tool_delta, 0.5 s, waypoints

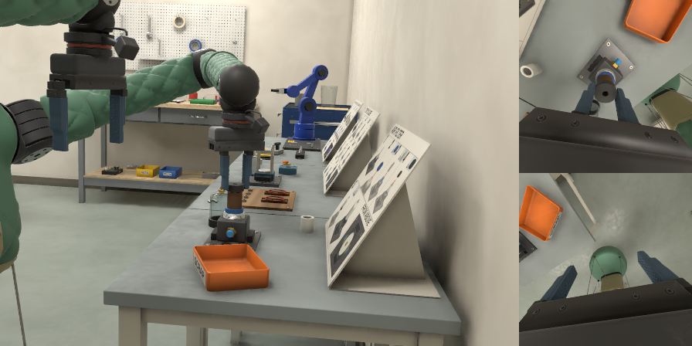R -247 106 824, 0 100 0, -41 0 -91, 110. L -41 233 1173, 1 100 0, -92 0 -39, 36. Camera 1166, 1 17 98, 100 -5 0

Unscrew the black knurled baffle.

R500500500 L500500500500499373490
